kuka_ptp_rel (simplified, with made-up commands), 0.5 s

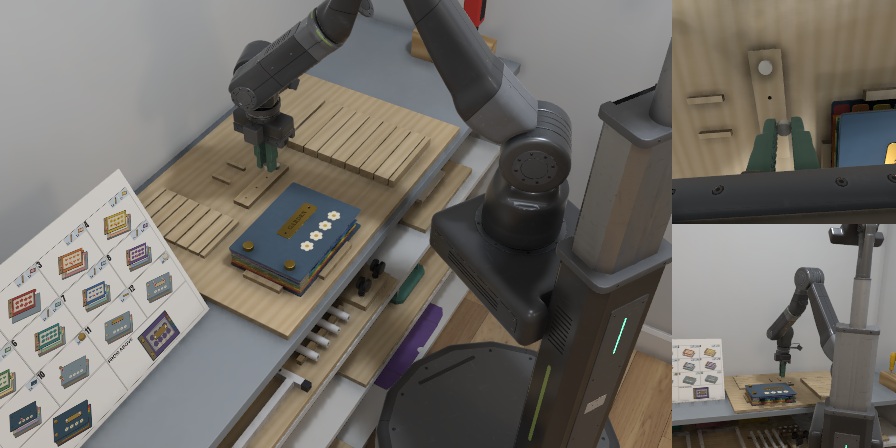R joints -49 46 88 0 46 109, 437 337 882, 0 0 -100, -87 -49 0, 13. Torso joints 474. Base. Camera -764 841 1961, 63 -35 -69, -49 -87 -1

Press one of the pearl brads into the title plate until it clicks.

PTP_REL {A1 -12.51, A2 -6.18, A3 8.40, A4 -0.31, A5 -2.31, A6 12.72}
GRIP(9.0)
